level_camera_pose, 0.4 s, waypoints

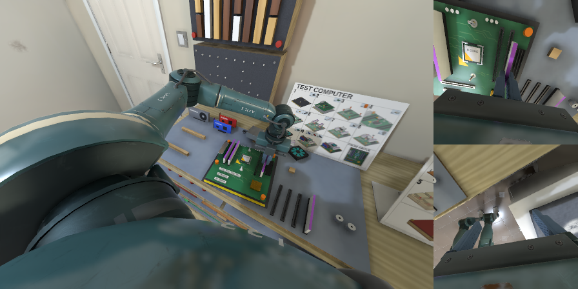R 503 329 -126, 0 100 0, 69 0 -72, 110. L 199 457 372, 0 100 -1, 90 0 -44, 6. Base. Head 46 44. Camera 545, 0 70 71, 100 0 0
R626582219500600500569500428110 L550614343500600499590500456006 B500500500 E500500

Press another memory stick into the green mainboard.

L546614350499600500590500457000 E499500
